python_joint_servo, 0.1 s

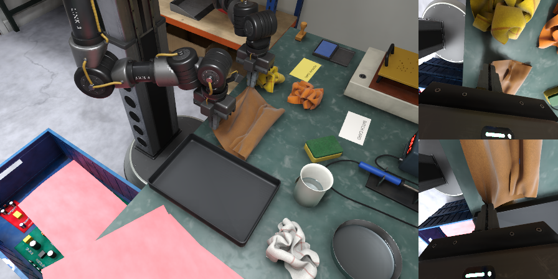R joints -7 7 -29 114 14 -105 -72, 326 -154 76, 0 0 -100, 100 -1 0, 3. L joints 0 4 -42 108 13 -105 -60, 327 72 75, 0 0 -100, 100 -1 0, 3. Torso joints 865. Base. Camera 637 -634 741, -35 51 -79, 83 56 0
right.servo_j([-0.114, 0.130, -0.513, 1.991, 0.236, -1.833, -1.265])
right.gripper.move(0.003)
left.servo_j([-0.004, 0.077, -0.739, 1.885, 0.220, -1.832, -1.049])
left.gripper.move(0.003)
torso.move(0.865)
base.move(0.000, 0.000, 0.000)

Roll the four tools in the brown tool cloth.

right.servo_j([-0.065, 0.116, -0.500, 2.001, 0.229, -1.897, -1.272])
left.servo_j([0.036, 0.058, -0.714, 1.894, 0.214, -1.890, -1.067])
